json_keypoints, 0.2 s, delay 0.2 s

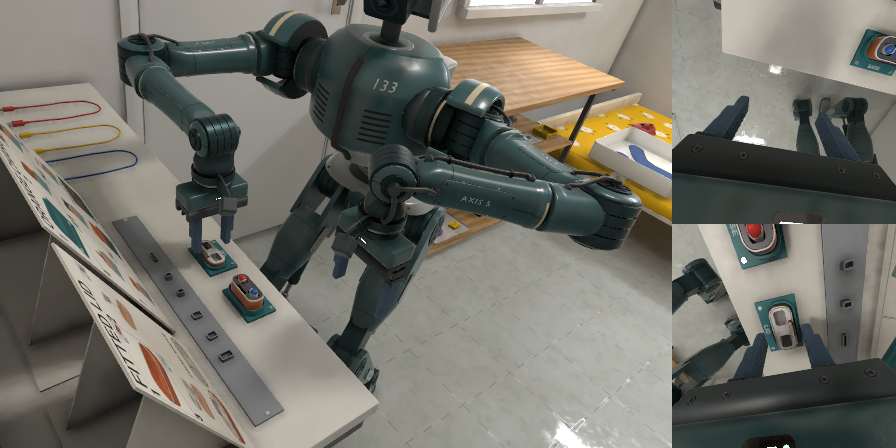R 434 -49 826, -1 1 -100, 96 -26 -1, 46. L 409 241 892, 0 0 -100, -26 -97 0, 88. Base. Camera 959 471 1429, -72 -38 -58, -57 80 17
{"right": {"points": [434.6, -50.3, 946.5, 402.0, -40.8, 826.7, 465.7, -58.1, 826.2]}, "left": {"points": [408.4, 241.5, 1011.7, 394.7, 189.3, 891.7, 422.9, 293.5, 891.7]}, "base": [0.0, 0.0, 0.000]}

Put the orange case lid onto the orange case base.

{"right": {"points": [434.6, -50.3, 929.7, 402.0, -41.0, 809.9, 465.8, -58.0, 809.4]}, "left": {"points": [408.6, 241.5, 1011.4, 394.8, 189.3, 891.4, 423.0, 293.5, 891.4]}}
